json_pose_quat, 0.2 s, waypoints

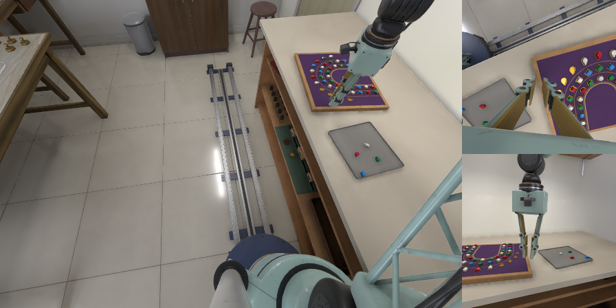R 728 143 73, 2 1 -100, 99 15 2, 19. Base. Camera 36 242 625, 41 23 -88, 50 -87 0
{"arm": {"position": [0.728, 0.143, 0.073], "rotation": [0.004, 0.651, 0.759, 0.010], "gripper": 0.019}, "base": [0.000, 0.000, 0.000]}

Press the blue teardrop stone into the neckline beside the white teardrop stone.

{"arm": {"position": [0.686, 0.108, 0.074], "rotation": [0.002, 0.716, 0.698, 0.001]}}
